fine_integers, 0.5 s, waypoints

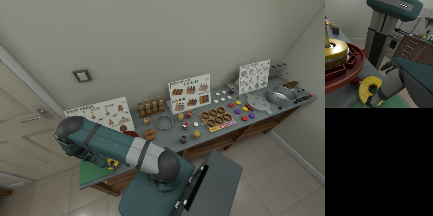R 428 107 60, -5 -39 -92, -99 11 1, 72, tips 15 -12 123, 15 106 123, 6 44 74. Base. Head -53 49. Camera -13 111 910, 40 -53 -75, -80 -60 0
42761,10691,6034,18779,-20931,3745,7163,1466,-1195,12301,1492,10580,12327,639,4356,7414,0,0,0,-9260,8527

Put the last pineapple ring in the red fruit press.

42855,10651,2359,18815,-20999,3756,7160,1467,-1211,12341,1483,10613,12420,640,4357,7424,-2,0,-2,-9248,8527
